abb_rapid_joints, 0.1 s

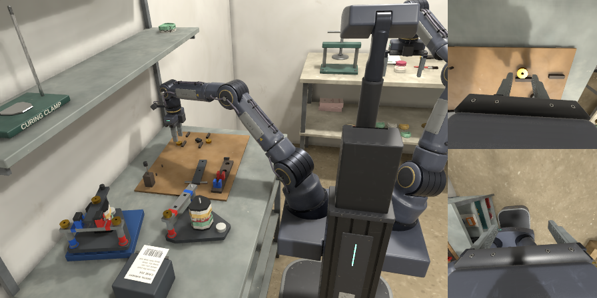R joints -24 19 7 56 -21 115 24, 418 -152 311, 0 0 -100, 0 -100 0, 110. L joints 54 31 -23 47 5 84 16, 261 730 54, 0 0 -100, 100 -5 0, 40. Torso joints 356. Base. Camera -953 124 799, 81 26 -53, 27 -96 -7
T_ROB_R: MoveAbsJ [-24.4,18.7,7.4,55.8,-21.4,115.0,24.1], vmax, fine, tool0;
T_ROB_R: g_MoveTo 110.0;
T_ROB_L: MoveAbsJ [54.4,31.1,-22.5,47.3,5.4,84.3,15.5], vmax, fine, tool0;
T_ROB_L: g_MoveTo 40.1;
Set_torso [355.8];
Set_base [0.0,0.0,0.0];

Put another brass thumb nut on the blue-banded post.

T_ROB_L: MoveAbsJ [54.5,31.2,-22.5,48.0,5.5,83.3,15.4], vmax, fine, tool0;
